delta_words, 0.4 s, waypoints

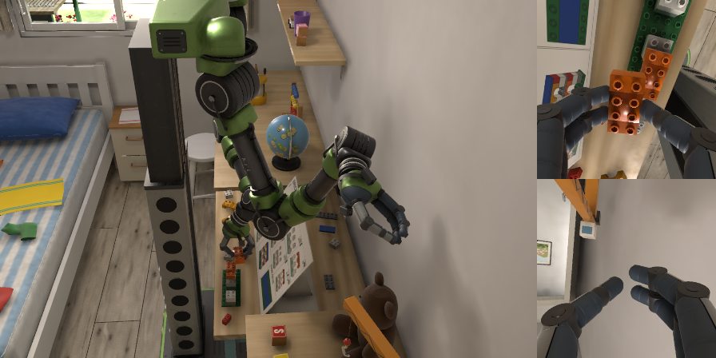R 252 627 656, 49 30 -82, 81 20 55, 6, tips 0 -12 146, 12 11 147, -12 11 147. L -79 1190 1142, 4 100 0, -98 4 -20, 25, tips 0 20 144, 12 -22 146, -12 -23 146. Base. Camera 1305, 1 61 80, 100 -2 0

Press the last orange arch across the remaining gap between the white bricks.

R right 0 close 1t500500500i500500500m500500500 L left 20 down 29 near 91 cw 8 close 15t500477490i500522492m500521492
